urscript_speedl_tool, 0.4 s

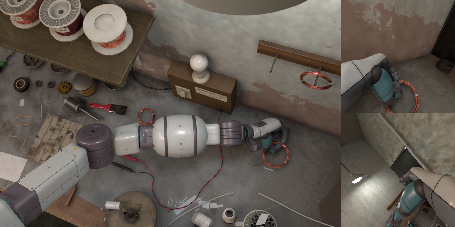R -57 626 -251, -10 17 98, 97 -21 14, 119, tips 21 -14 152, 30 130 154, 6 130 155. L 208 1405 410, 47 80 -36, -61 0 -80, 0, tips 25 -45 133, 27 -68 135, 8 -56 79. Camera 1417, -13 92 37, 99 14 0

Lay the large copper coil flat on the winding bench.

speedl(in_tool([0.000, 0.000, 0.000, 0.00, 0.00, 0.00]), a=5) # right
rq_move(0) # right
set_thumb([0.000, 0.000, 0.000]) # right
set_index([0.000, 0.000, 0.000]) # right
set_middle([0.000, 0.000, 0.000]) # right
speedl(in_tool([-0.014, 0.000, 0.020, 0.00, 0.00, 0.00]), a=5) # left
rq_move(255) # left
set_thumb([0.000, 0.000, 0.000]) # left
set_index([0.000, 0.000, 0.000]) # left
set_middle([0.000, 0.000, 0.000]) # left
